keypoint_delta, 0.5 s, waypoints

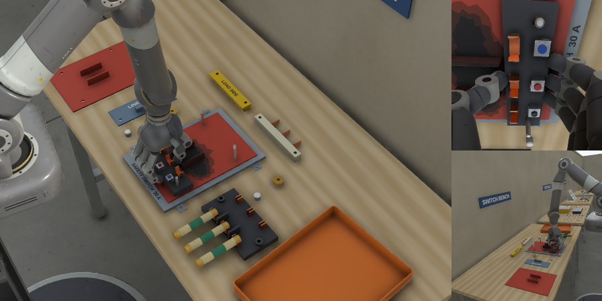R -216 1394 1172, -3 100 -2, -83 -3 -56, 51, tips 0 -39 175, 30 36 178, 0 36 178, -30 36 178. Base. Camera 2293, -3 75 66, 100 4 0

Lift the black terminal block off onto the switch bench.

R501462500486499491511499508t500534488i500480495m500481495r500480495 B500500500
